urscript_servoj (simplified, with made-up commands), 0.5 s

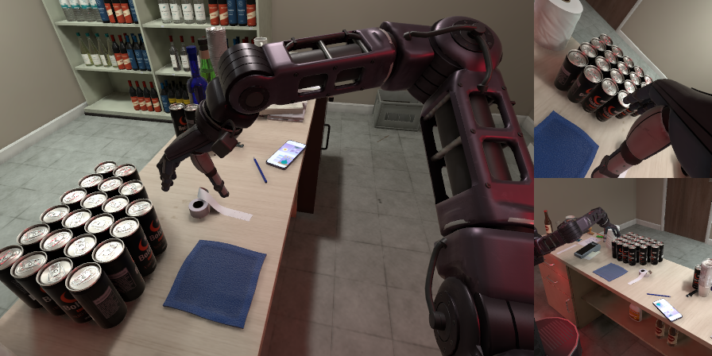R joints -2 118 12 115 100 -55 35, 443 -321 243, 0 0 -100, 100 0 0, 81, tips 13 -10 103, 18 89 104, 3 90 105, -11 90 102, -24 88 86. Torso joints 542. Camera 247 -12 536, 19 -76 -62, -97 -22 -2
servoj([-0.0360, 2.0624, 0.2173, 2.0052, 1.7377, -0.9537, 0.6047])
rq_move(0)
set_thumb([0.013, -0.010, 0.103])
set_index([0.018, 0.089, 0.104])
set_middle([0.003, 0.090, 0.105])
set_ring([-0.011, 0.090, 0.102])
set_little([-0.024, 0.088, 0.086])
set_torso([0.542])

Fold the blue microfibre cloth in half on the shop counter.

servoj([-0.0353, 2.0653, 0.2177, 2.0029, 1.7420, -0.9539, 0.6022])
set_torso([0.489])
